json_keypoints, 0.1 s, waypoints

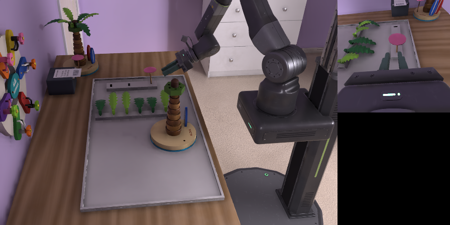R 456 -298 86, 86 3 -50, 4 -100 0, 22. Base. Camera 625 1091 838, -11 -81 -57, -99 12 2
{"arm": {"points": [351.8, -301.7, 145.9, 454.8, -276.6, 85.8, 456.4, -319.0, 85.7]}, "base": [0.0, 0.0, 0.000]}

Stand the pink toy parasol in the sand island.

{"arm": {"points": [356.5, -306.9, 135.2, 462.1, -285.5, 78.3, 462.2, -327.9, 78.3]}, "base": [-0.1, 0.1, 0.000]}
